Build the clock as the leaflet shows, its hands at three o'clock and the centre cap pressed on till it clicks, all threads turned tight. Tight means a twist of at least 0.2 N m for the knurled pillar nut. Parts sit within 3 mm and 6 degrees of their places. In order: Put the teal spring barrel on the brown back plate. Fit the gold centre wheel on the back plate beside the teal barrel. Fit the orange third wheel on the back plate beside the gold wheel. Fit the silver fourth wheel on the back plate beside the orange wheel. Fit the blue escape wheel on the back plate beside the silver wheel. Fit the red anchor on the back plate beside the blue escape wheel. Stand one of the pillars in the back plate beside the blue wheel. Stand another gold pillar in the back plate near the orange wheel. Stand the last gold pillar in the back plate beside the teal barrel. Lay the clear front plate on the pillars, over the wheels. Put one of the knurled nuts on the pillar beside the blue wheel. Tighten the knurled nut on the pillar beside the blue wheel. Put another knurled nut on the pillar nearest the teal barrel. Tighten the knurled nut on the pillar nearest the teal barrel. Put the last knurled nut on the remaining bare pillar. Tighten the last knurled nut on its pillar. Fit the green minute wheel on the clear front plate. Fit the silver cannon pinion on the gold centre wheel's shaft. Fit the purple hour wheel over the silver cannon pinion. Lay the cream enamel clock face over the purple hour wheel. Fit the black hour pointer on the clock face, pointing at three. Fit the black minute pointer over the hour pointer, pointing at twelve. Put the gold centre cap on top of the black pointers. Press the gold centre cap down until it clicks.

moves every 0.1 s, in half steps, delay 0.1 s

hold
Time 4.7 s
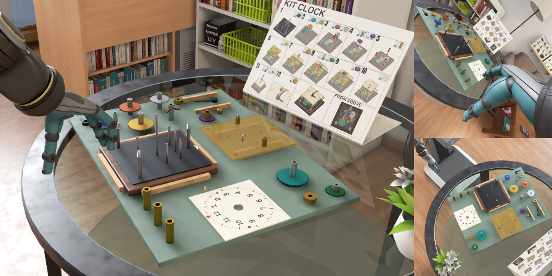C529 R453590408500600500568500573081t513490603i520589604m505590605e383490404

hold
Ri501500500
Rm501500500
Ri502500500m502500500
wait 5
B500497501
B501490504
R502500500 B501480508
B502470512
B503460515
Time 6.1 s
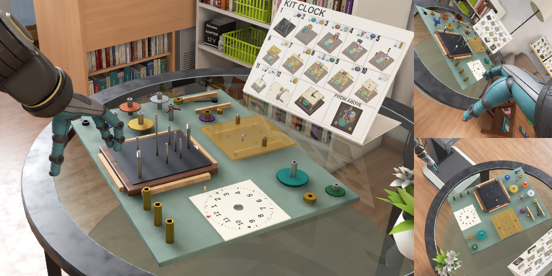C529 R459590405500600500567500575081t513490603i520589604m505590605e388490400

B504451519
B505443522
B505437524
B505433526
B506430527
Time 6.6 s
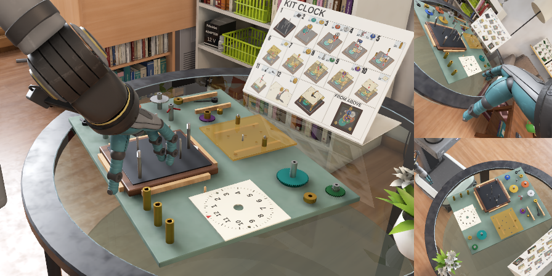C529 R482590396500600500560500580081t513490603i520589604m505590605e412490385

B506428528
B506428528
B506429528
B506432526
B505437524
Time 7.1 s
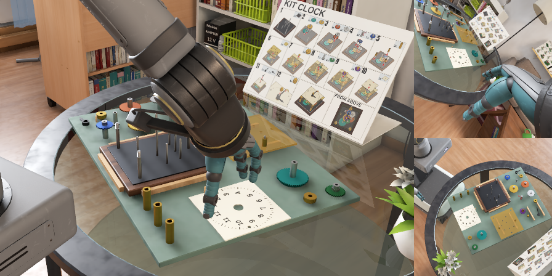C529 R509590387500600500553500585081t513490603i520589604m505590605e437490371

B505443522
B504451519
B503459516
B502469512
B502479509
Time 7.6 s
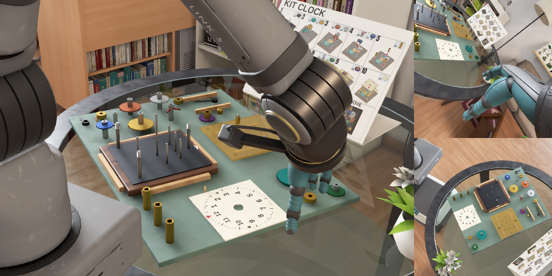C529 R531590382500600500547500588081t513490603i520589604m505590605e462490360

B501489504
hold
hold
hold
hold
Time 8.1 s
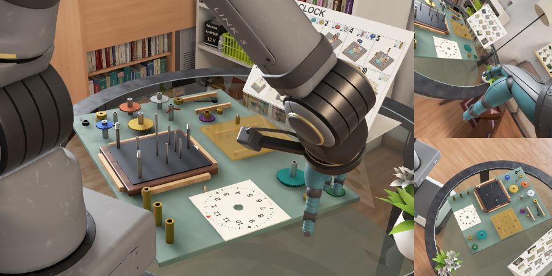C529 R534590381500600500546500589081t513490603i520589604m505590605e467490358

R498490525500498500500t500501500i500497501m500499500
R492478550500496500500t500506501i500491501m500493500
R486464585500494500500t500511501i500486501m500488500
R481454607500492500500t500515501i500488500m500488500
R478448623500492500500t500513500i500490500m500488500
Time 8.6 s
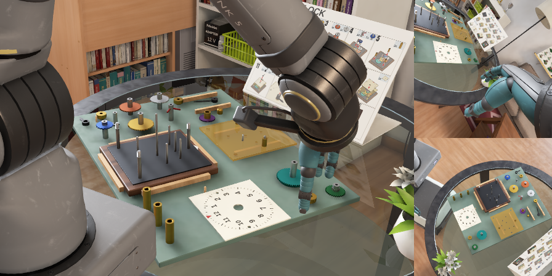C529 R532586390500600500544500590069t513497604i520577606m505581605e465489361

R479446627500492500500t500512500i500489500m500488500
R477446630500492500500t500512500i500489500m500488500
R479444629500490500500t500512500i500489500m500488500
R479444629502490500500t500505500i500498500m500498500
R479444629502490500500t501517496i499492498m500492498
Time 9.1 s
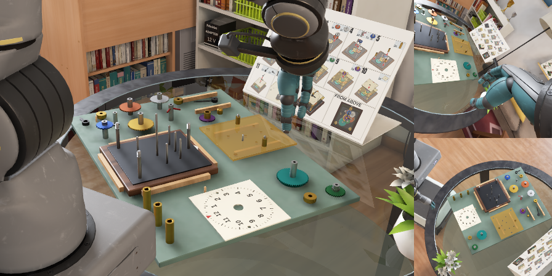C529 R528575416500600499538501592034t513516605i520562606m505563605e457488369

R479446627502492500500t500501500i500498500m500497500
R479446627502492500500t500507499i500494499m500494499
R479446627502492500500t502517495i499489498m500489497
R480448623502492500500t500497500i500501500m500500501
R483456602500494500500t499493501m500503501
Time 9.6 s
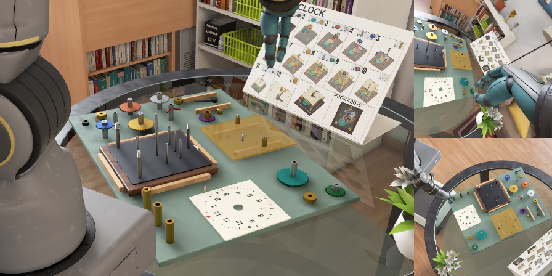C529 R522562445500600500532500595009t514531602i519552604m505554603e461489371

R486466577500494500500
R493480546
hold
hold
hold
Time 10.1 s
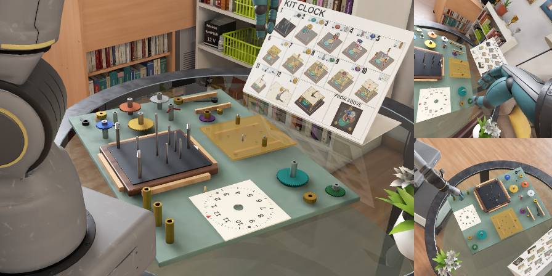C529 R520558456500600499529500596027t512519604i520559605m505559605e466490373

hold
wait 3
R500508500e503508495
R500518500e503520495
R500530500e502532498
R500540500e500542500
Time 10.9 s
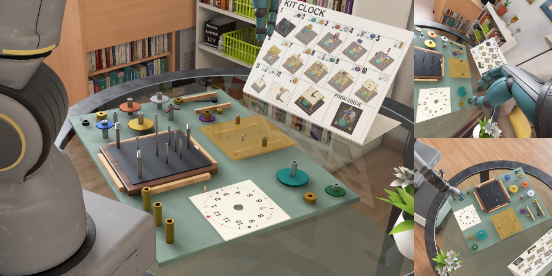C529 R520560456500600500529500596027t512519604i520559605m505559605e466491373

R500550502e500548500
R502562502e504554499
R502564500e504556499
R502564500e502556500
R500558500e500554500
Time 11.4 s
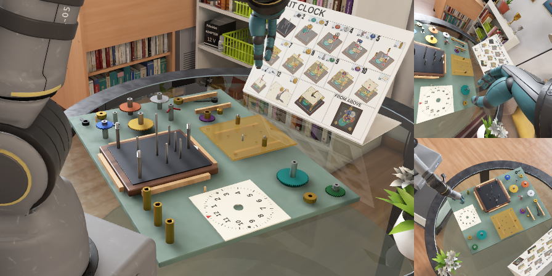C529 R521573456500600500529500596027t512519604i520559605m505560605e467503373

R500556500e500554500
R500550500e500554500
R502552500e500554500
R502552502e500554500
R500554502e500554500
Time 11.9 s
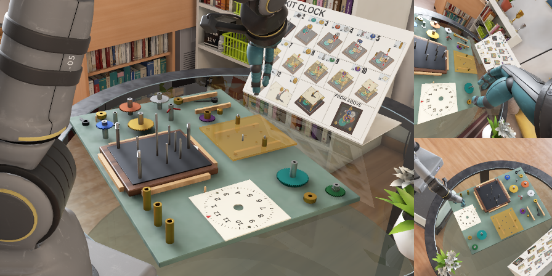C529 R520583455500600500529500596027t512519604i520559605m505560605e467513373

R500554502e500554500
R500552500e498554500
R500554500e500554500
R500552500e500554498
R500554500e500554500
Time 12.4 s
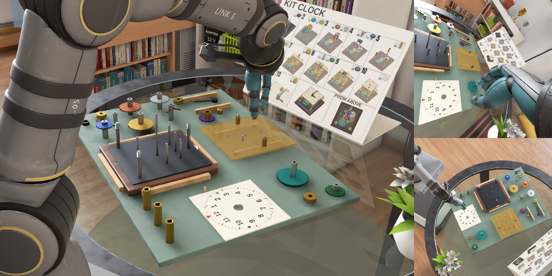C529 R520594456500600500529500596027t512519604i520559605m505560605e467524373

R502554500e500554500
R502554500e500554500
R502554500e500554500
R500552500e500554500
R500552500e498554500
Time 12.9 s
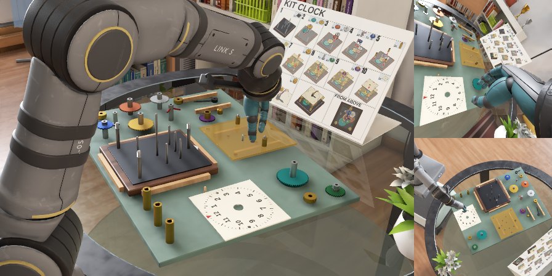C529 R521607456500600500529500596027t512519604i520559605m505560605e467538373

R500554500e500554500
R500552500e500554500
R500554502e500554500
R500552502e500554500
R502546500e498554500
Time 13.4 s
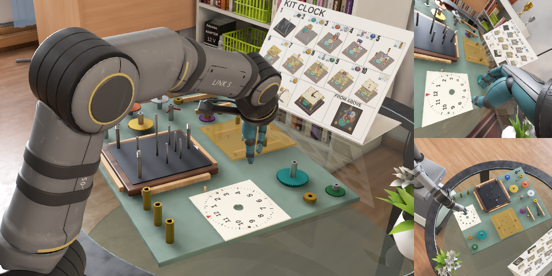C529 R520617456500600500529500596027t512519604i520559605m505560605e467547373

R502536500e496548499
R502524500e496534499
hold
hold
R500502500
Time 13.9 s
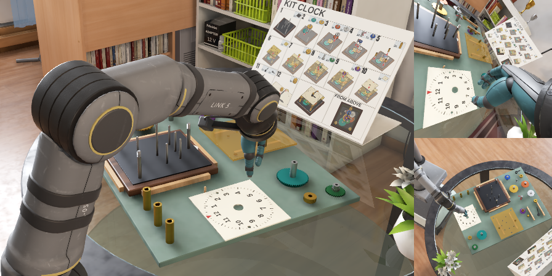C529 R521623456500600500529500596027t512519604i520559605m505560605e466556373

hold
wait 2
R515504520
R533508541
R557514572502502502500
R572520589
